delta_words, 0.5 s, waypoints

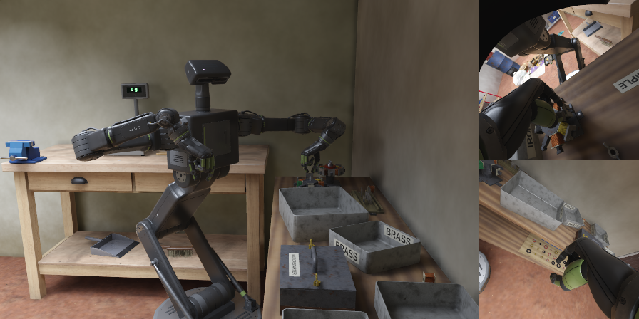R -129 347 1347, -1 100 1, 98 1 -21, 13, tips 15 27 124, 15 67 126, 7 43 74, -10 40 66, -21 39 60. L 302 443 1806, -1 100 0, 100 0 -10, 1, tips 15 -35 124, 16 -58 125, 6 -44 74, -10 -40 66, -21 -39 59. Base. Camera 562, 0 21 98, 100 2 0

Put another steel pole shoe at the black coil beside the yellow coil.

R left 1 away 1 tipaway 0 close 1t500500500i500500500m500500500r500500500l499500500 L left 2 down 24 away 2 tipaway 0 open 1t500500500i500499500m500500500r500500500l500500501
